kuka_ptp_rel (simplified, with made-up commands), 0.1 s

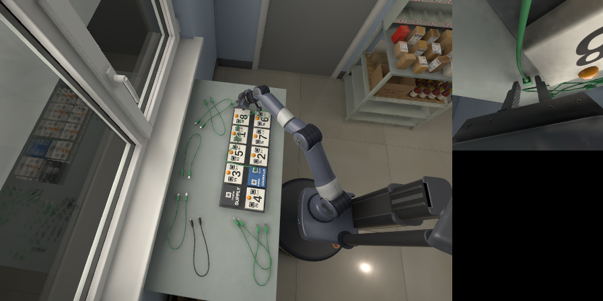R joints 49 61 32 23 57 138, 604 -520 799, 57 -16 -81, 26 97 -1, 33. Torso joints 277. Base. Camera 559 245 1935, 5 -38 -93, -99 -13 -1

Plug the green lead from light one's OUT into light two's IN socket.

PTP_REL {A1 0.04, A2 0.10, A3 -0.19, A4 -0.02, A5 0.14, A6 0.01}
GRIP(0.0)
